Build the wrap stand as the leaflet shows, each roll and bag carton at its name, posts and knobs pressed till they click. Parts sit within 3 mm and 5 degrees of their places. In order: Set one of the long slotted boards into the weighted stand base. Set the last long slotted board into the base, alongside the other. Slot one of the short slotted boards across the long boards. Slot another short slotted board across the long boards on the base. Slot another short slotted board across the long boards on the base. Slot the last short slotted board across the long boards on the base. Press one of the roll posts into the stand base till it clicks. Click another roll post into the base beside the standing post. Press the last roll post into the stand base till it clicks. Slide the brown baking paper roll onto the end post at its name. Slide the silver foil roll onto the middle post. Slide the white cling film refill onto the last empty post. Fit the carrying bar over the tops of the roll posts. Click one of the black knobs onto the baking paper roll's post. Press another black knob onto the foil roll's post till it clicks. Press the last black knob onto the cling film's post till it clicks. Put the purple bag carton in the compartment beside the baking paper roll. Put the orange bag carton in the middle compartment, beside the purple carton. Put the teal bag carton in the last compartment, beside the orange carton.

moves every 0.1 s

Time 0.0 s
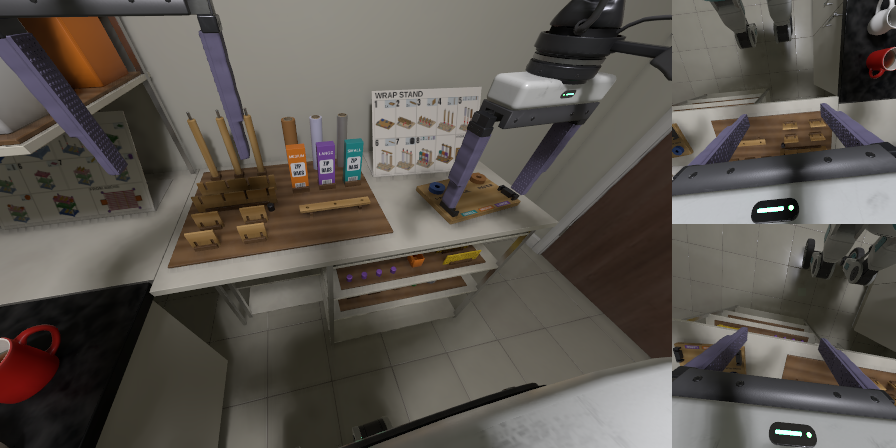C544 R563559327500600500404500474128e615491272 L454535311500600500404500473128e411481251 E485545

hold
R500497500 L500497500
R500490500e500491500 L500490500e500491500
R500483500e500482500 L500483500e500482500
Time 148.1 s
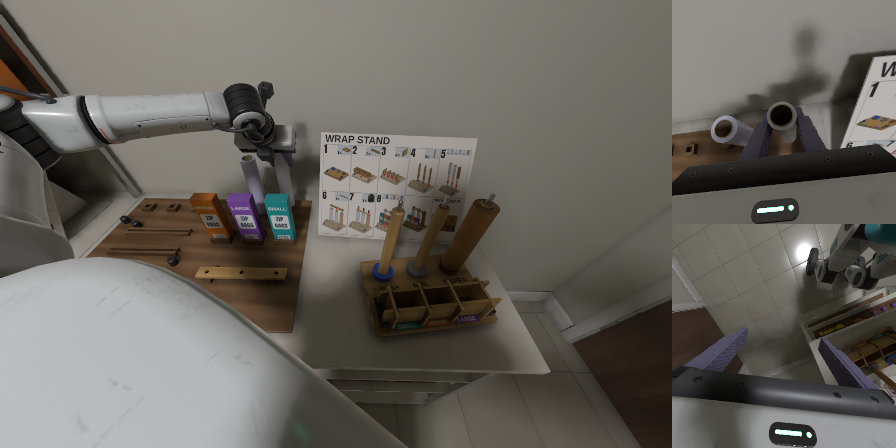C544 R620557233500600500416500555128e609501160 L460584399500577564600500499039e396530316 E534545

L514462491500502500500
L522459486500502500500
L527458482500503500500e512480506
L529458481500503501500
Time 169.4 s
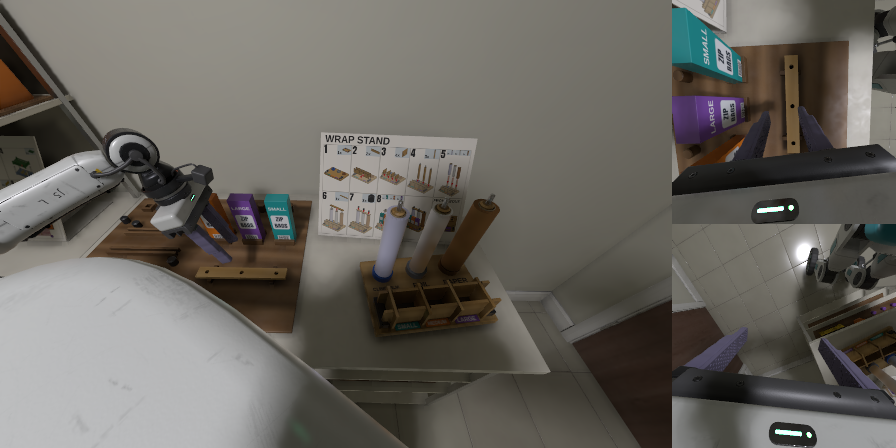C544 R620557233500600500416500555128e609501160 L434610333524597502508500400050e374557272 E534545

L479527489500508503500e498504481
L487518493500505502500e499501489
L494509497e500500496
L498503499500501501500
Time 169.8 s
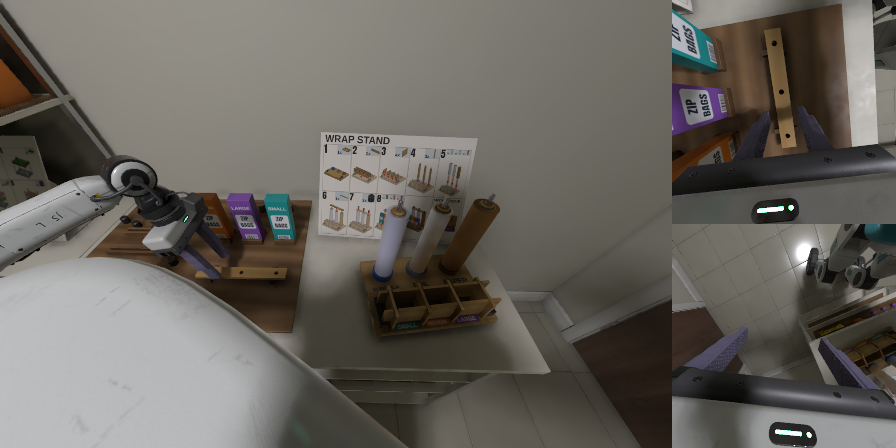C544 R620557233500600500416500555128e609501160 L428618330522598500499500400050e373558266 E534545

hold
hold
L500504501
L500510501
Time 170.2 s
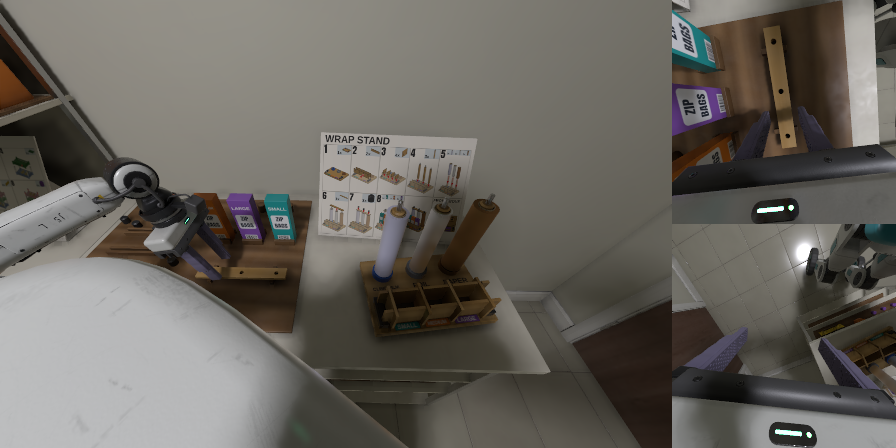C544 R620557233500600500416500555128e609501160 L428620330521598500499500400050e373558266 E534545

L500515500
L500516500e501503500
L500513500
L500510501500500500460
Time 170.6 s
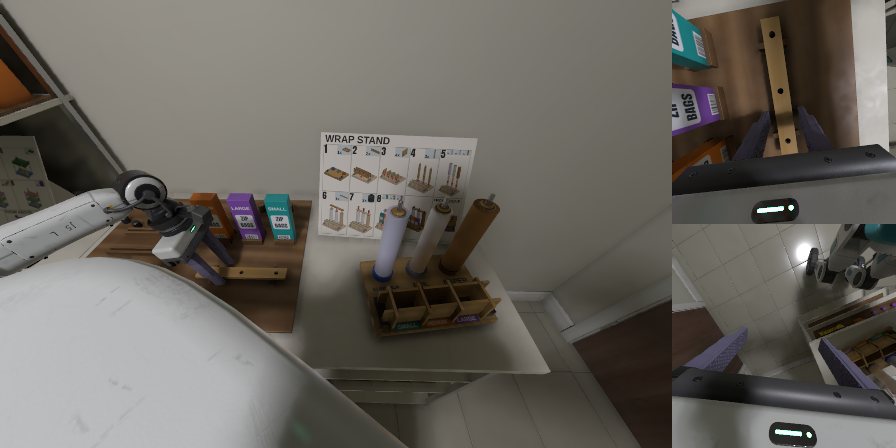C544 R620557233500600500416500555128e609501160 L428626330521598500499500400050e373558266 E534545

L499506500500500500460
L500503500500500500460
hold
L500500500500500500460
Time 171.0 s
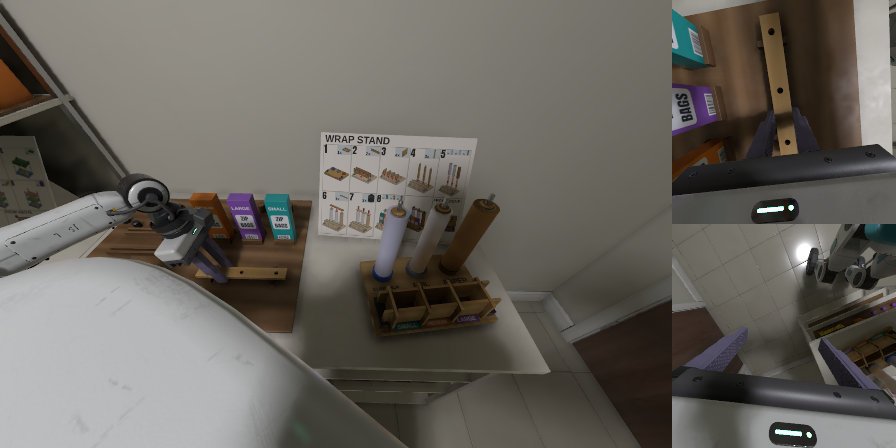C544 R620557233500600500416500555128e609501160 L428627330521598500499500400029e373558267 E534545

hold
hold
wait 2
L500491500
L500481501
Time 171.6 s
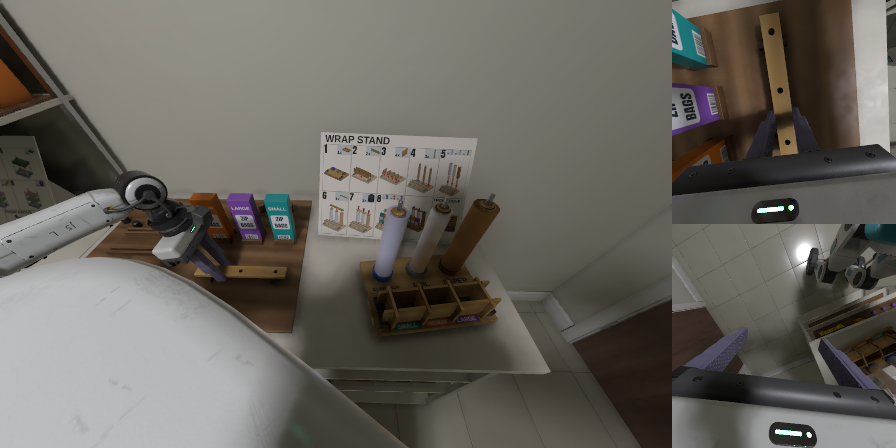C544 R620557233500600500416500555128e609501160 L428625330521598500499500400029e373558266 E534545

L502473501e500500502
L506468500e501501506
L516465500e501497514
L527464500500499500500e502492524
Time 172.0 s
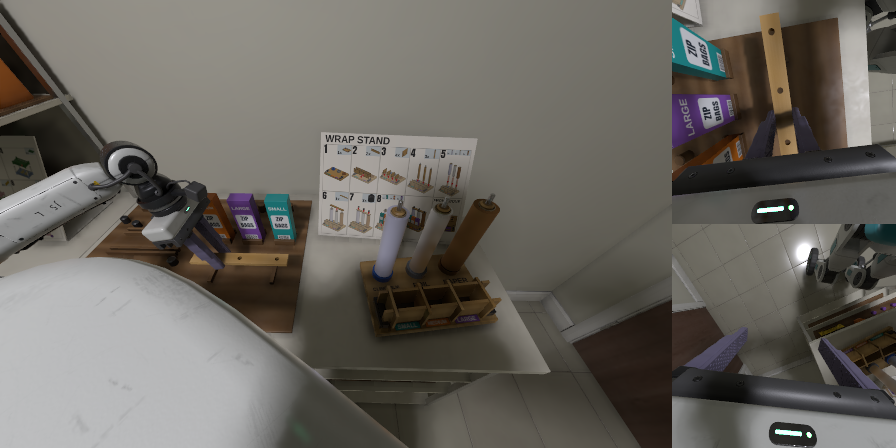C544 R620557233500600500416500555128e609501160 L433610330521598500499501400029e374557270 E534545

L534464501e503488531
L537464500500499500500e506486536
L538464500500499499500e509483538
L538464500499499499500
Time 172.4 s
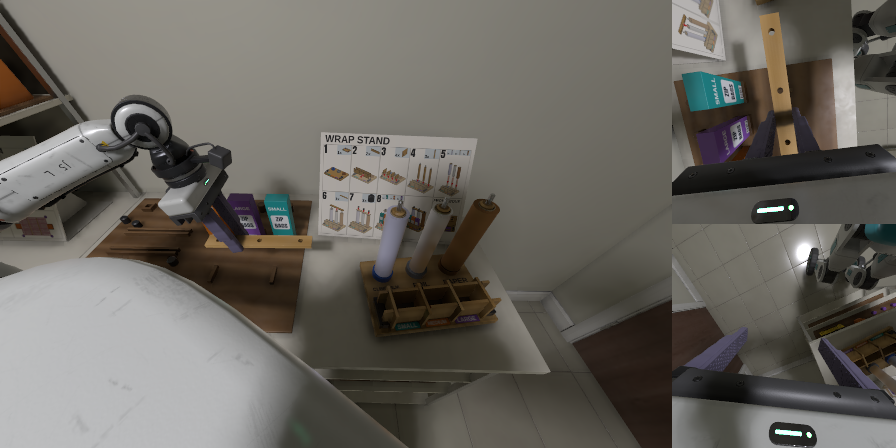C544 R620557233500600500416500555128e609501160 L447596331521598501501501400029e376551285 E534545

L538464501499499499500
L538464501500498499500
L538464500
L538463500500499499500
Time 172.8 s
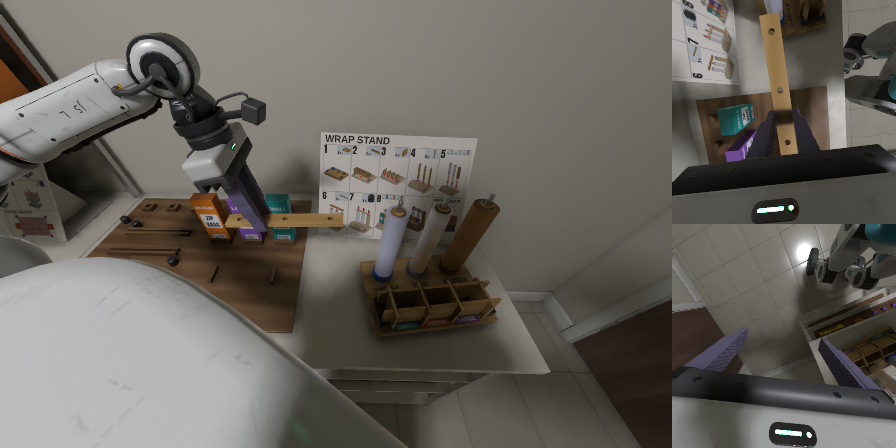C544 R620557233500600500416500555128e609501160 L466578331521598501503501400029e384538302 E534545

L539463501
L539465501500499500500
L542469500500498500500e533464525
L545474500500498499500e534464520
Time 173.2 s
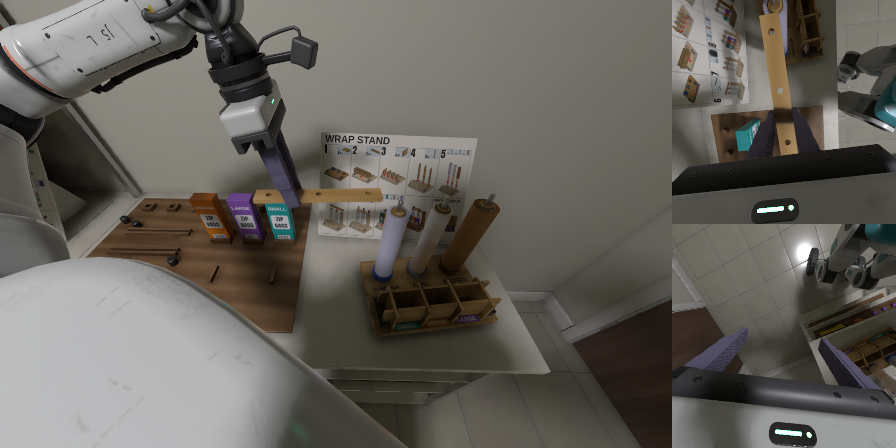C544 R620557233500600500416500555128e609501160 L484564331520598501505500400029e397522316 E534545

L548482500500498499500
L550489501
L552494501500499499500
L553497501500498499500
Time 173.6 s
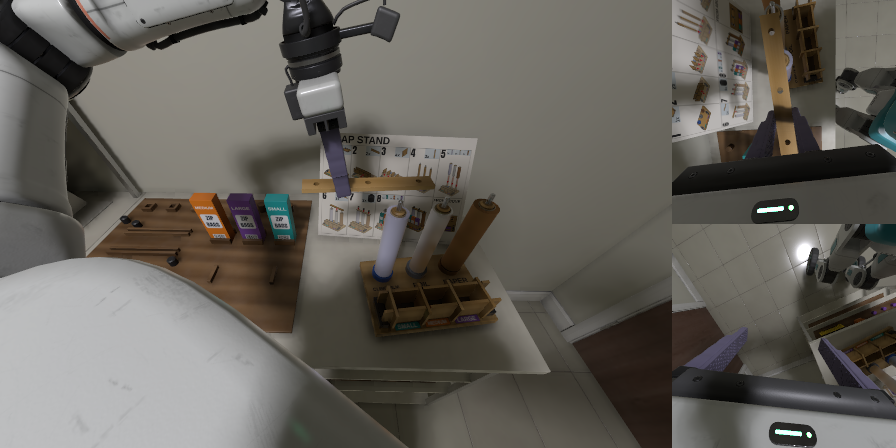C544 R620557233500600500416500555128e609501160 L506559332520598501508500400029e416509324 E534545

L553499500501498499500
L553499501501498499500e547484506
L553498501
L551498501500498499500
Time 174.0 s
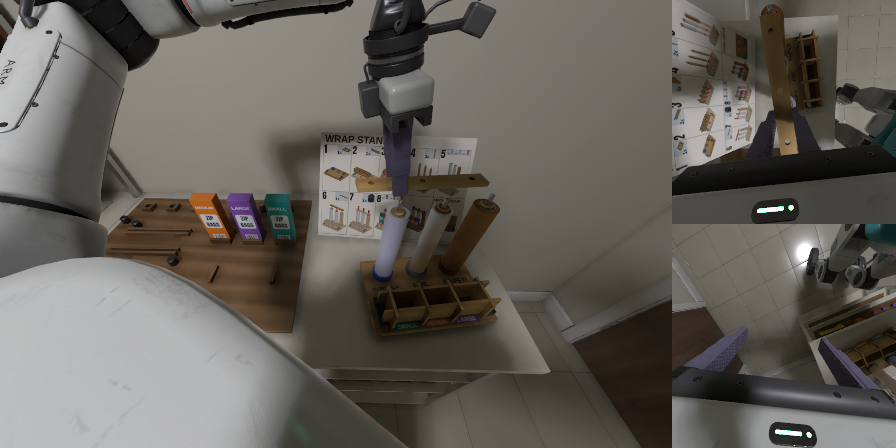C544 R620557233500600500416500555128e609501160 L529558332520598502510500401029e438502328 E534545

L542503501
L532507501501499499500
L518511502
L507513501
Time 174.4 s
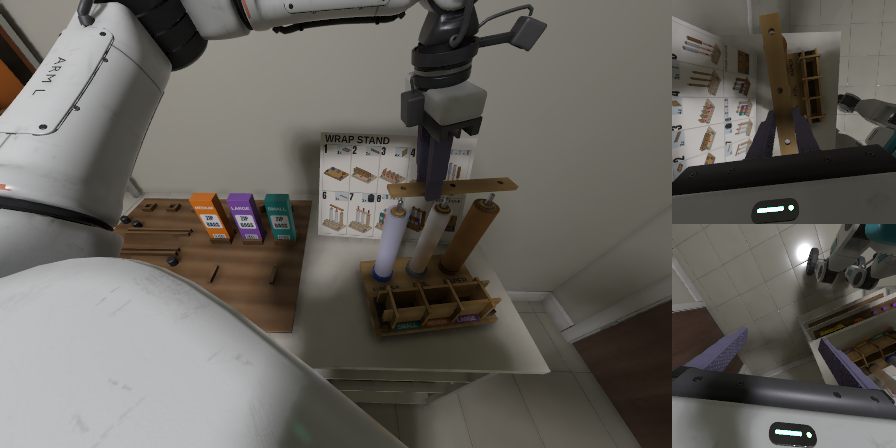C544 R620557233500600500416500555128e609501160 L541562332520598503512500401029e452502328 E534545

L501509501
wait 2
L500500500
hold
L500502500
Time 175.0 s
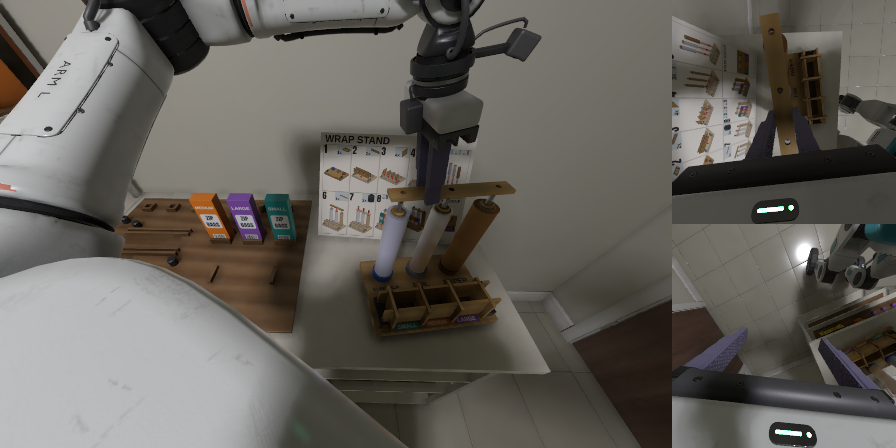C544 R620557233500600500416500555128e609501160 L541563332521598503512500401029e452503329 E534545

L500505500
L500507500
L500508500
L500510500
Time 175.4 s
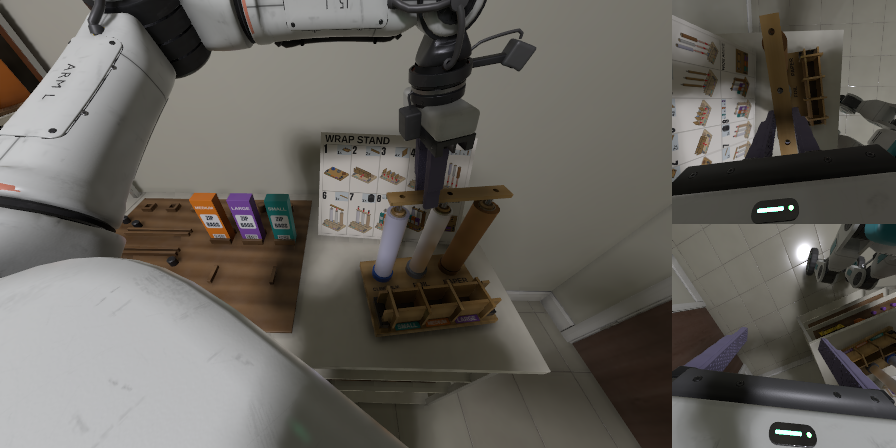C544 R620557233500600500416500555128e609501160 L541566332521598503512500401029e452504329 E534545

L499511500
L499512500
L500511500
hold
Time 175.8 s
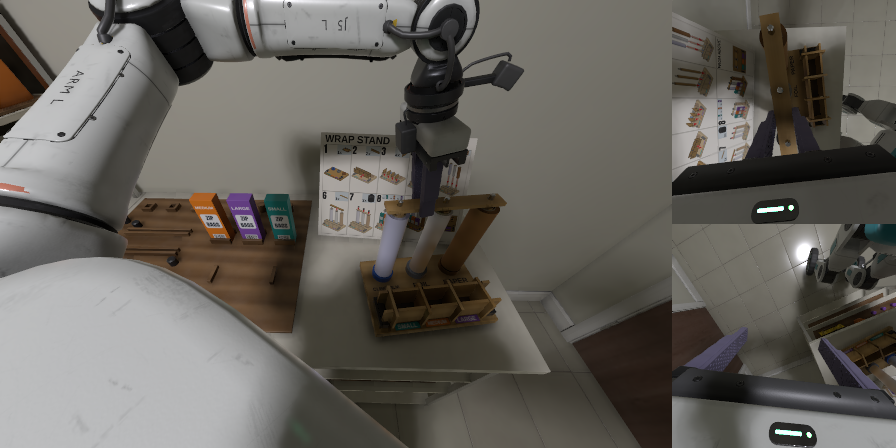C544 R620557233500600500416500555128e609501160 L541571332521598503512500401029e452506330 E534545

L500502500
hold
hold
L500501500500500500517
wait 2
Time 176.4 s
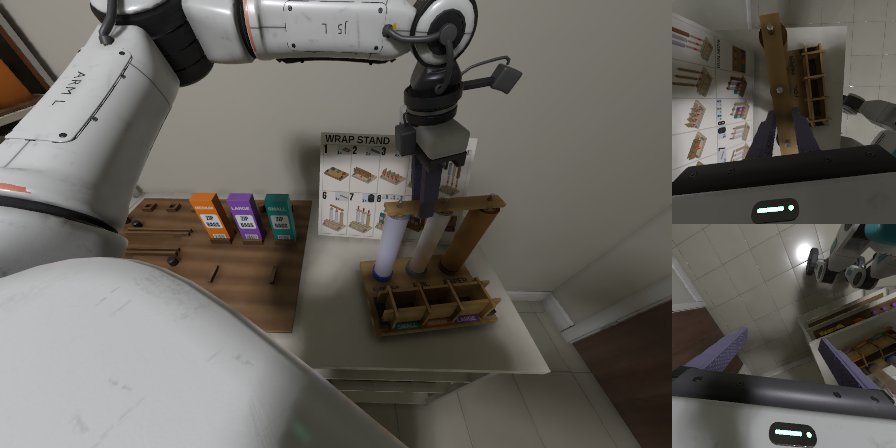C544 R620557233500600500416500555128e609501160 L541571333521598503512500401030e452506330 E534545

hold
hold
hold
L500494500
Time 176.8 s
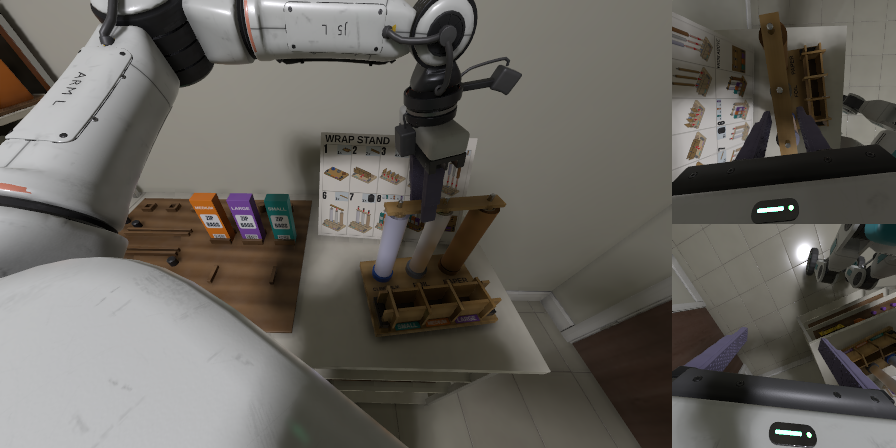C544 R620557233500600500416500555128e609501160 L541572332521598503512500401046e452506330 E534545

L500485501e499491496
L493478502500498499500
L483476504500495499500
L469480508500491499496
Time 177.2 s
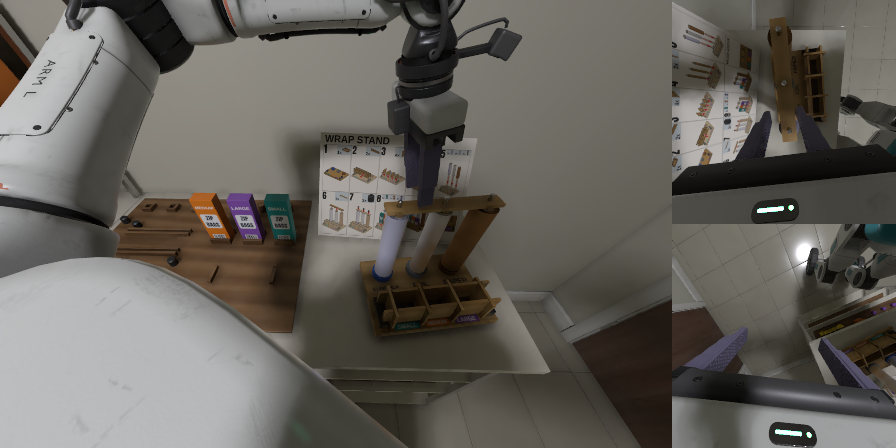C544 R620557233500600500416500555128e609501160 L536562334522597504517500402046e448503329 E534545

L457488511501487498500
L450495513501484497500
L447500513501483498500
L447504513500484499500e449512490
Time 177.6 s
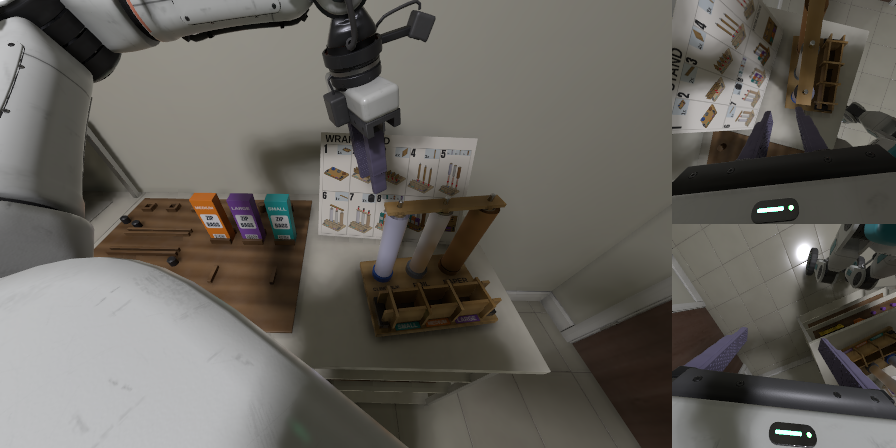C544 R620557233500600500416500555128e609501160 L514561339524596511540501408042e426505326 E534545

L448507513501484498500e451516487
L448509513501484498500e453521485
L448510513501484499500
L448509514501484499500
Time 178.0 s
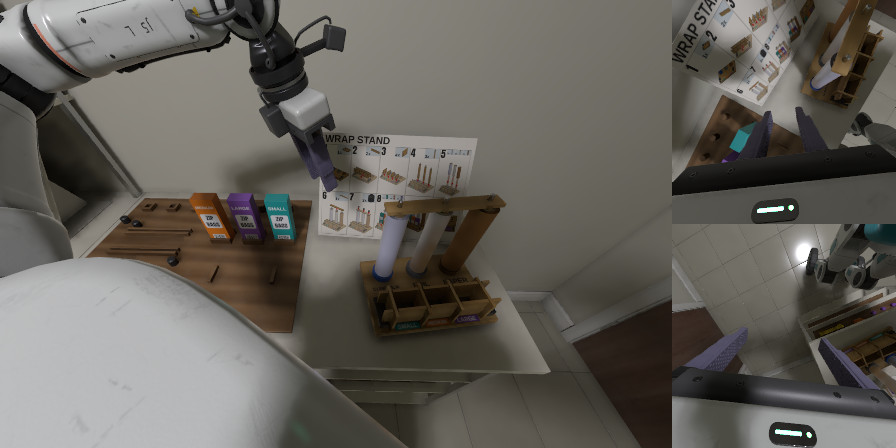C544 R620557233500600500416500555128e609501160 L491564345524595519561500421042e405514319 E534545

L447509514502484499500
L447510513502484499500
L447510513502484499500
L448509514502484499500
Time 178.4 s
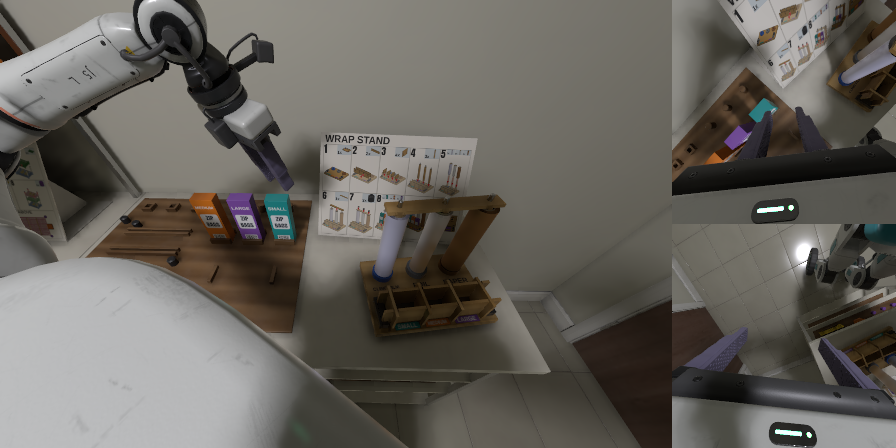C544 R620557233500600500416500555128e609501160 L467569350522594527579500438042e389530309 E534545

L447509514502484499500
L447509513502484500500
L447509513502484500500e487533475
L447509514502484500500
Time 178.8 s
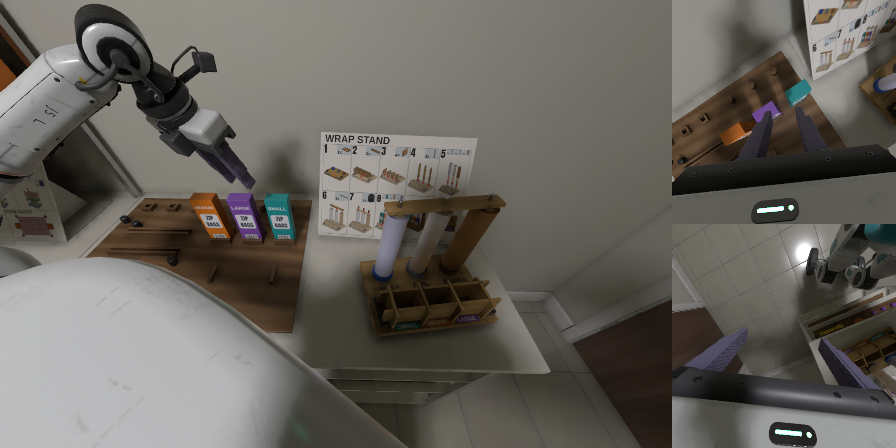C544 R620556233500600500416500555128e609501160 L444573355516592535591500459042e380545296 E534545

L446509514503484500500
L446509513503484500500
L446509513503484500500
L446509513503484500500
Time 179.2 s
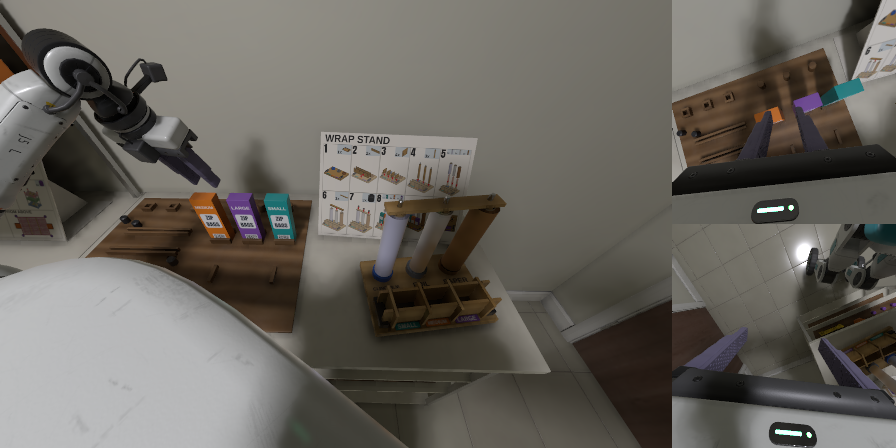C544 R620556233500600500416500555128e609501160 L420577361508591541598500482042e377556284 E534545

L446509513503483501500
L446509513502483501500
L447511513503484501500e499509485
L448515513503485501500e500511486
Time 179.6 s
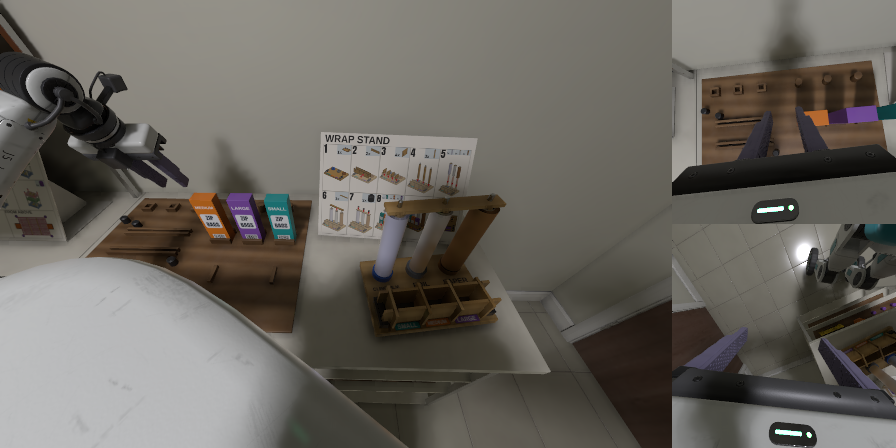C544 R620557233500600500416500555128e609501160 L396582366497589545600500507042e376560276 E534545

L449519512503485501500e500509488
L450521511503485501500e500507489
L451523511503485501500e501507491
L452525511503485501500e501505494
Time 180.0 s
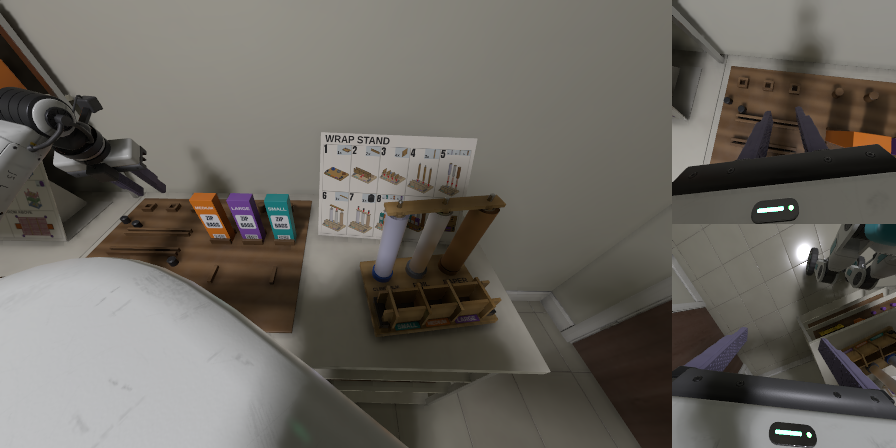C544 R620557233500600500416500555128e609501160 L374592371486587546596500529042e376563272 E534545

L453526511503486501500e501504496
L453526511503486501500e501503500
L452526511503486502500e501502504
L452526511503486502500e501500507
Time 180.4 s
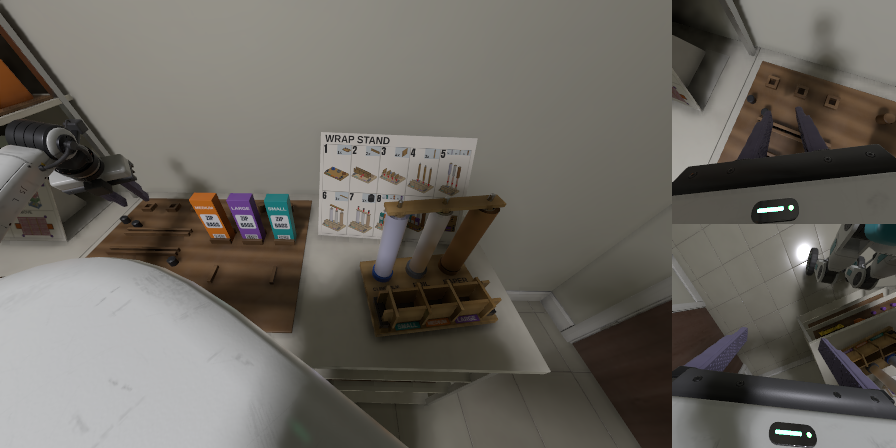C544 R620557233500600500416500555128e609501160 L353603375474586545587500549042e376565272 E534545

L453525511503485502500e502499511
L454524511503486502500e502497515
L456523511502487502500e504498518
L463519509502489502500
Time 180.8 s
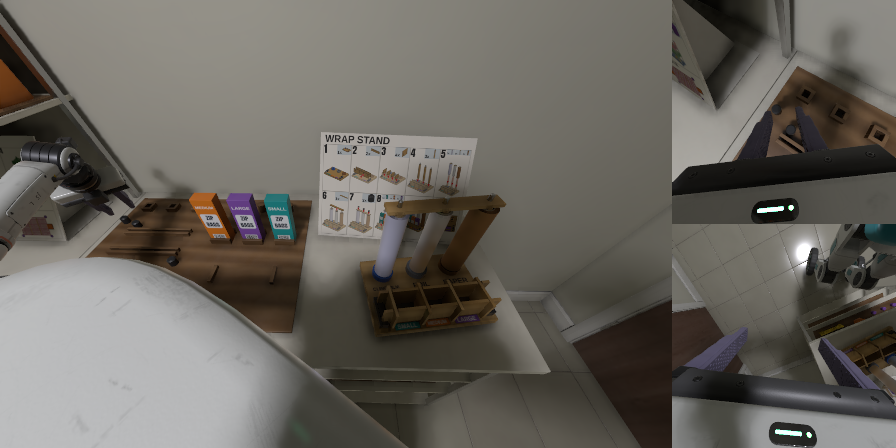C544 R620557233500600500416500555128e609501160 L333614378464584540575501566042e377564278 E534545

L474513507502492502500
L485507505502495501500
hold
hold
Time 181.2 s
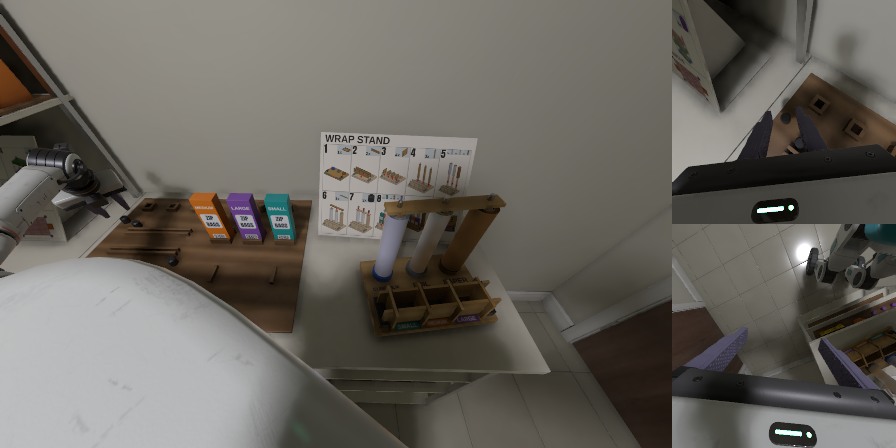C544 R620556233500600500416500555128e609501160 L327617380461583540571500570042e378563282 E534545

L500499501
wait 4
L501500500
hold
L500500500
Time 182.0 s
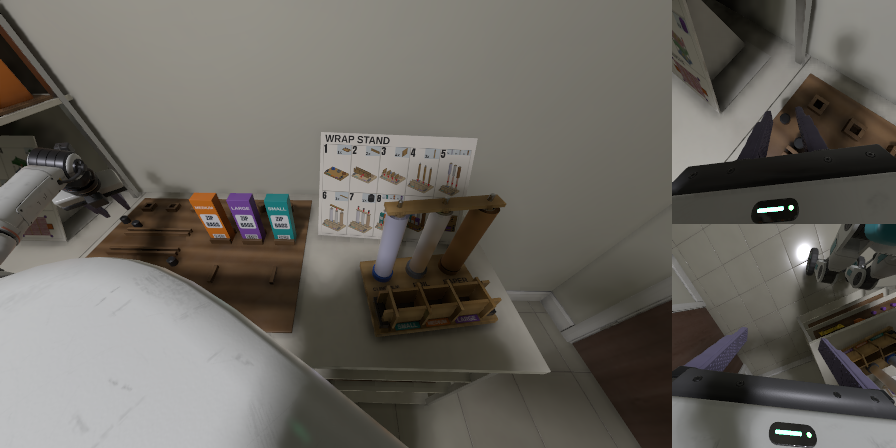C544 R620557233500600500416500555128e609501160 L327617380460583540571500570042e378563282 E534545

hold
hold
L501506500
L501512500
L500516500
